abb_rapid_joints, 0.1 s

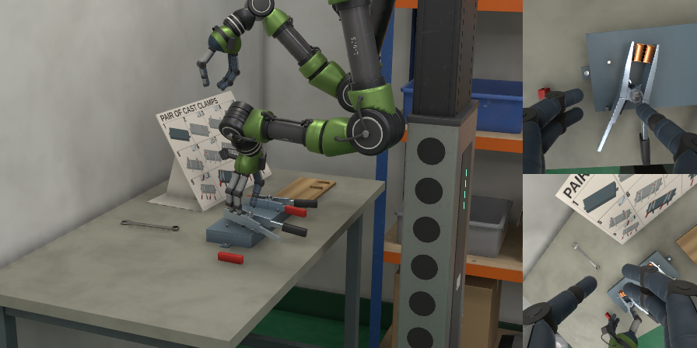R joints -15 6 131 22 -87 152, 507 -57 1168, 24 9 -97, -62 -75 -23, 27, tips 0 -23 146, 12 22 146, -12 21 146. L joints -6 -22 114 38 -89 85, 335 128 903, 12 1 -99, -17 -99 -4, 58, tips 0 38 146, 12 -37 146, -12 -37 146. Torso joints 772. Base. Camera -480 1904 1549, 38 -88 -28, -92 -40 0
T_ROB_R: MoveAbsJ [-15.4,6.1,130.6,22.1,-86.9,152.2], vmax, fine, tool0;
T_ROB_R: g_MoveTo 27.4;
T_ROB_R: Set_thumb [0.0,-23.0,145.6];
T_ROB_R: Set_index [11.5,21.5,146.4];
T_ROB_R: Set_middle [-11.5,21.5,146.2];
T_ROB_L: MoveAbsJ [-6.4,-21.6,114.0,38.3,-88.6,84.6], vmax, fine, tool0;
T_ROB_L: g_MoveTo 57.7;
T_ROB_L: Set_thumb [0.0,37.9,145.7];
T_ROB_L: Set_index [11.5,-36.8,146.2];
T_ROB_L: Set_middle [-11.5,-36.8,146.3];
Set_torso [771.5];
Set_base [0.0,0.0,0.0];

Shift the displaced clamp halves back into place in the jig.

T_ROB_R: g_MoveTo 27.3;
T_ROB_R: Set_thumb [0.0,-22.9,145.6];
T_ROB_R: Set_index [11.5,21.4,146.3];
T_ROB_R: Set_middle [-11.5,20.7,146.2];
T_ROB_L: MoveAbsJ [-13.8,-21.0,112.9,38.0,-82.5,88.6], vmax, fine, tool0;
T_ROB_L: g_MoveTo 58.2;
T_ROB_L: Set_index [11.5,-37.2,146.2];
T_ROB_L: Set_middle [-11.5,-37.2,146.3];
